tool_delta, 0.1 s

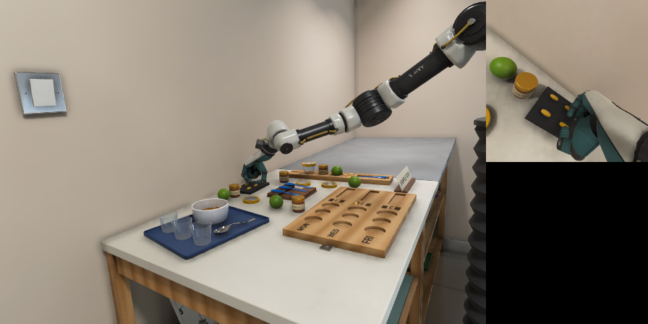R 24 300 1118, 0 100 0, -81 0 58, 10, tips 18 29 107, 17 65 108, 6 43 74, -10 40 66, -21 39 59. Base. Camera 316, -1 18 98, 100 7 0

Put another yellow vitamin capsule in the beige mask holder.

R498498505500500498500t500500500i500500500m500500500r500500499l500500500 B500500500
